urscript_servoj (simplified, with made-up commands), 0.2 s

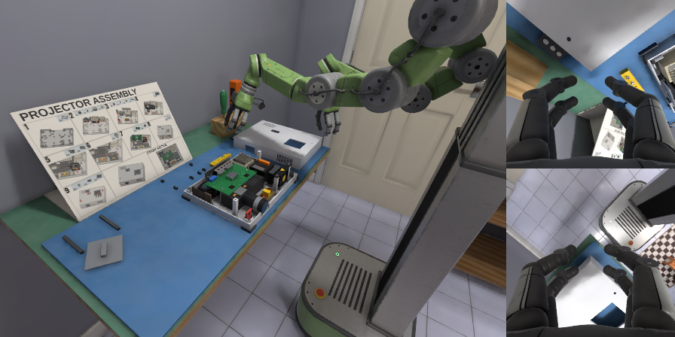R joints -14 -43 77 74 100 163 -17, 346 -157 93, -14 -14 -98, -72 70 0, 40, tips 18 -28 147, 18 28 147, -18 28 146, -18 -27 146. L joints -18 23 39 37 15 -108 7, 658 96 98, 26 27 -93, -71 70 0, 40, tips 18 28 147, 18 -28 147, -18 -28 146, -18 28 147. Torso joints 715. Base. Camera 94 865 506, 43 -73 -53, -84 -54 6
right: servoj([-0.2489, -0.7574, 1.3462, 1.2989, 1.7449, 2.8440, -0.3037])
right: rq_move(175)
right: set_thumb([0.018, -0.028, 0.147])
right: set_index([0.018, 0.028, 0.147])
right: set_middle([-0.018, 0.028, 0.146])
right: set_ring([-0.018, -0.027, 0.146])
left: servoj([-0.3170, 0.4017, 0.6837, 0.6439, 0.2641, -1.8870, 0.1217])
left: rq_move(175)
left: set_thumb([0.018, 0.028, 0.147])
left: set_index([0.018, -0.028, 0.147])
left: set_middle([-0.018, -0.028, 0.146])
left: set_ring([-0.018, 0.028, 0.147])
set_torso([0.715])
set_base([0.000, 0.000, 0.0000])

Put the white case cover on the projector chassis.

right: servoj([-0.2540, -0.7389, 1.3000, 1.2902, 1.8597, 2.7210, -0.1823])
right: set_index([0.018, 0.028, 0.146])
right: set_ring([-0.018, -0.028, 0.146])
left: servoj([-0.3188, 0.4031, 0.6736, 0.6054, 0.2312, -1.8265, 0.1096])
left: set_middle([-0.018, -0.028, 0.147])
set_torso([0.713])
set_base([0.000, 0.000, -0.0001])
